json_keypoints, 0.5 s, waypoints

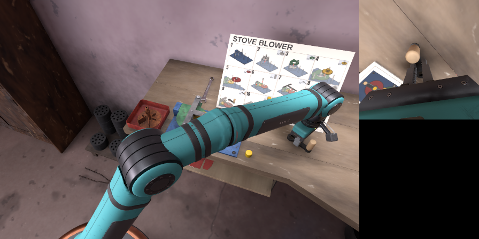R 864 -371 814, 0 0 -100, -97 24 0, 15. Camera 235 -382 1583, 45 44 -77, 63 -78 -7
{"arm": {"points": [863.3, -371.8, 933.6, 880.8, -375.5, 813.6, 846.9, -367.2, 813.5]}}

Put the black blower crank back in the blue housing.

{"arm": {"points": [847.1, -333.3, 983.6, 856.6, -335.1, 863.5, 837.1, -330.6, 863.6]}}
